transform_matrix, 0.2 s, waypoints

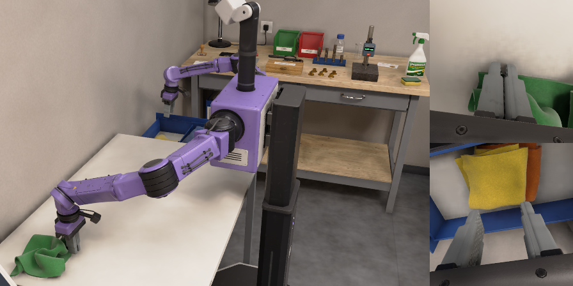R 548 -463 225, 14 -3 -99, 0 100 -3, 44. L 471 520 160, 0 0 -100, 0 100 0, 6. Base. Camera -303 1505 1159, 26 -85 -46, -95 -30 2
right matrix: -0.990 -0.004 0.138 0.548 -0.008 1.000 -0.030 -0.463 -0.138 -0.031 -0.990 0.225; gripper: 0.044
left matrix: -1.000 -0.003 0.002 0.471 -0.003 1.000 -0.001 0.520 -0.002 -0.001 -1.000 0.160; gripper: 0.006
base: 0.000 0.000 0.000

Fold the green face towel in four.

right matrix: -0.991 -0.004 0.137 0.547 -0.008 0.999 -0.031 -0.462 -0.137 -0.032 -0.990 0.227
left matrix: -1.000 -0.003 0.000 0.468 -0.003 1.000 -0.002 0.519 0.000 -0.002 -1.000 0.159; gripper: 0.007
